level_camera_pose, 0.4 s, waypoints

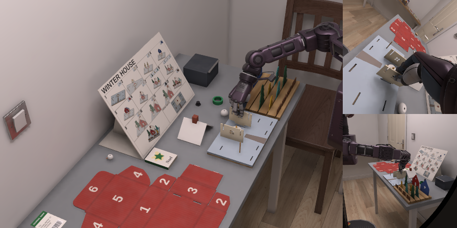R 197 1159 1419, -4 100 -2, -61 -3 -79, 0, tips 12 32 104, 20 42 106, 5 44 105, -9 35 47, -18 35 43. Base. Camera 1242, -3 63 78, 100 5 0
R549790605496600498439497421000t500500500i500500500m500500500r500500500l500500500 B500500500

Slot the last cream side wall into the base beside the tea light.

R549791605499600495443496418000t502512496i499497498m500495497r501499501
